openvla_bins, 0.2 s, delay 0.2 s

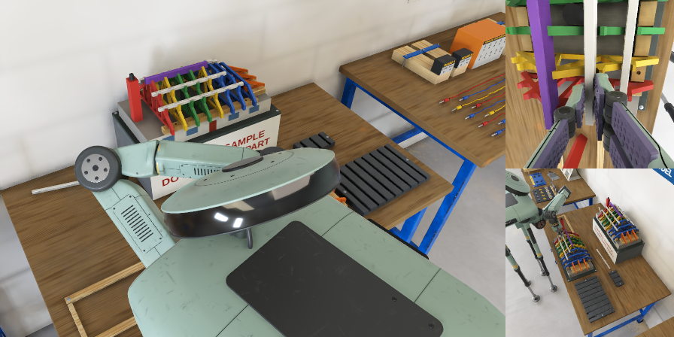R -7 138 1142, -21 57 80, 54 75 -39, 10. Base. Camera 1062, 7 -73 -68

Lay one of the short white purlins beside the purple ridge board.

128 128 128 128 128 128 1 128 128 128
